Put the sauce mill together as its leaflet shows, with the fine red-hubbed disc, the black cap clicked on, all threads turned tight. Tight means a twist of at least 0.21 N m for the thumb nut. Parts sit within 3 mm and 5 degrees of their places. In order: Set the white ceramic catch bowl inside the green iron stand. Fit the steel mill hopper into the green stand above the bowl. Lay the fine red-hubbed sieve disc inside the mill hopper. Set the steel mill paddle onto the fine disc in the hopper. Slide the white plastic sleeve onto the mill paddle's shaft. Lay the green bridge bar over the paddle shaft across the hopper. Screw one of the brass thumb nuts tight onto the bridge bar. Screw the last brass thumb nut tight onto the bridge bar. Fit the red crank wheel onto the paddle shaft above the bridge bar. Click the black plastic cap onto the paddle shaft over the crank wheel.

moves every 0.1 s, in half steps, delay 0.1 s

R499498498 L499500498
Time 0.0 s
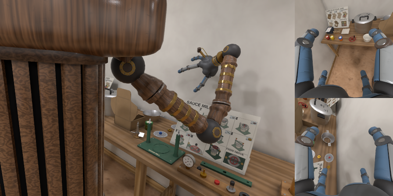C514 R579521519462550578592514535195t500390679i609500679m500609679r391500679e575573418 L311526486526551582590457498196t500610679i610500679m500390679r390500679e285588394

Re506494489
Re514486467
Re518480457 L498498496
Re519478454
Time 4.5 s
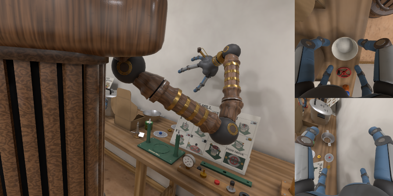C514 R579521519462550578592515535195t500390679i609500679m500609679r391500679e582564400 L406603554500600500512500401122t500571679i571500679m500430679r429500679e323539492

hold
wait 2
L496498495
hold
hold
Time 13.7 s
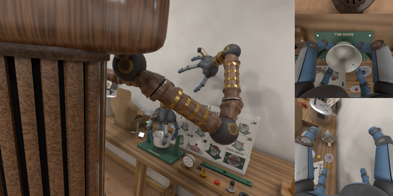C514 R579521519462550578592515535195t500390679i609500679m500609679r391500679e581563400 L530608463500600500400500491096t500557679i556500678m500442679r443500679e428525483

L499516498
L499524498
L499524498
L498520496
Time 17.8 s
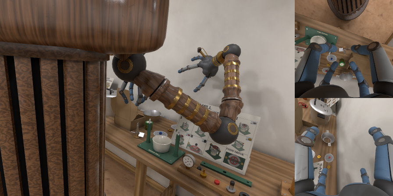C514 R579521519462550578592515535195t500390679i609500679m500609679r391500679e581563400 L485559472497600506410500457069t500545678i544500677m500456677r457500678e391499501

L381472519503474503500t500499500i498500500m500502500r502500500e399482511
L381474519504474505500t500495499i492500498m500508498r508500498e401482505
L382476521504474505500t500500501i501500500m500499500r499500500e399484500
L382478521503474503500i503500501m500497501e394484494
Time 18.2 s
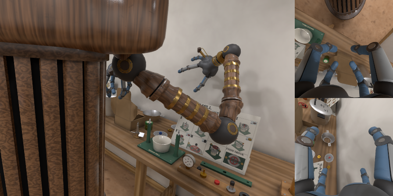C514 R579521519462550578592515535195t500390679i609500679m500609679r391500679e581563400 L459553477495599509420501440062t500542678i540500677m500460677r460500677e367494503

L382478521505474502500t500503501e393486487
L381478519505474502500e388486481
L381476519505474502500e389488474
L382476521505474502500e388486466
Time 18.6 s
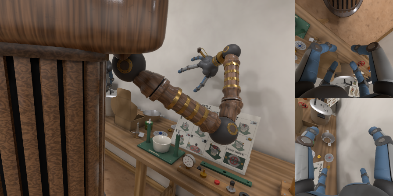C514 R579521519462550578592515535195t500390679i609500679m500609679r391500679e581563400 L433548482493599512433504426069t500544679i544500679m500456679r456500678e342491501

L382478521505474502500
L382478521505474502500
L382476521505474502500
L382476521507474501500
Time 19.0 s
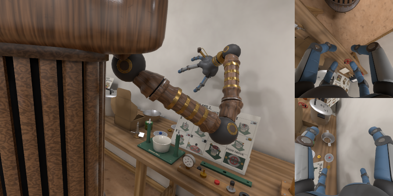C514 R579521519462550578592515535195t500390679i609500679m500609679r391500679e581563400 L404542488490598515451508413070t500545679i545500679m500456679r456500678e309489488

L379478520507474501500e394498427
L381478519506474499500e397500419
L382476521506476499500e406504415
L382478521507476501500e414508414
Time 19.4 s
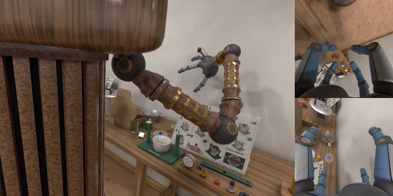C514 R579521519462550578592515535195t500390679i609500679m500609679r391500679e581563400 L381537493488598518466513407070t500545679i545500679m500456679r456500678e291489475

L384478520507474501500e421512413
L388478520509474500500e432510414
L390478519508476498500e440472398
L392478519506478499500e445420374
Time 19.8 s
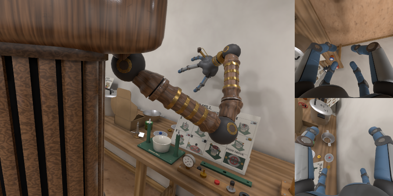C514 R579521519462550578592515535195t500390679i609500679m500609679r391500679e581563400 L356533498486597520484518403070t500545679i545500679m500456679r456500678e273492455

L389476518509478500500e456408366
L387476517510476498500e467450383
L384476520510476498500e469496409
L383478523510476498500e475514426
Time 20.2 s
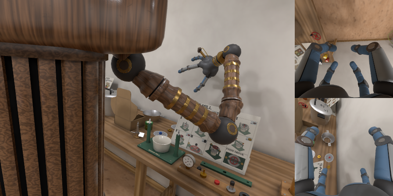C514 R579521519462550578592515535195t500390679i609500679m500609679r391500679e581563400 L331528502483596523502524403070t500545679i545500679m500456679r456500678e262478427

L382478521510476498500e481516434
L382476521508478498500e482520442
L384476520508480498500e487518451
L386478519506484499500e490514458
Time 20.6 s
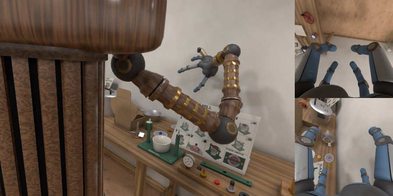C514 R579521519462550578592515535195t500390679i609500679m500609679r391500679e581563400 L305523508481595526519529406070t500545679i545500679m500456679r456500678e257481411

L386478519506488499500e494510468
L398480518504492500500e496508477
L419484515503494501500e498502486
L440488512e499500494
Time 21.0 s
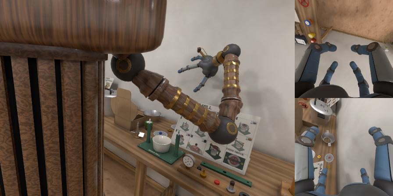C514 R579521519462550578592514535195t500390679i609500679m500609679r391500679e581563400 L281518512481594527528531409070t500545679i545500679m500456679r456500678e255484403

L459490508e500500500
L477494504e499504503
hold
hold
